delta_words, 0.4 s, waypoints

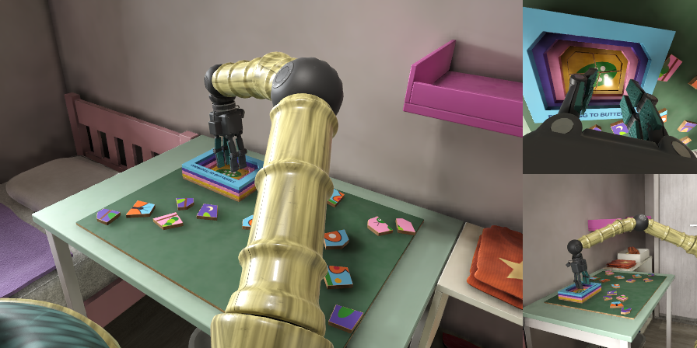R -75 544 1049, 11 99 -13, 67 -17 -72, 51. Camera 619, 1 49 87, 100 -2 0

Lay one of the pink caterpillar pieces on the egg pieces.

R left 5 up 16 away 14 tipnear 1 ccw 27 tipleft 5 close 9
